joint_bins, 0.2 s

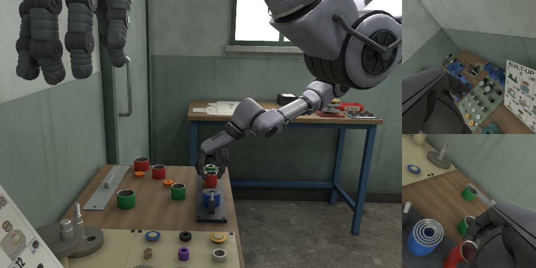R joints -43 11 117 -19 -41 44, 241 -351 77, 3 -1 -100, 92 -40 4, 30, tips 15 25 124, 22 69 125, 5 70 125, -12 43 55, -28 40 51. L joints 59 -7 79 144 110 -146, 679 185 465, 0 0 -100, -65 -76 0, 96, tips 15 12 123, 26 -105 124, 5 -106 125, -16 -106 122, -40 -102 103. Torso joints 603. Base. Camera 731 492 484, -45 -85 -27, -88 47 2

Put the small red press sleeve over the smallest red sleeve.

132 126 115 124 137 130 39 128 128 128 128 128 128 128 128 128 128 128 128 128 128 128 128 128 128 128 128 128 255 128 128 128 128 128 128 128 128 128 128 128 128 128 128 128 128 128 128 128
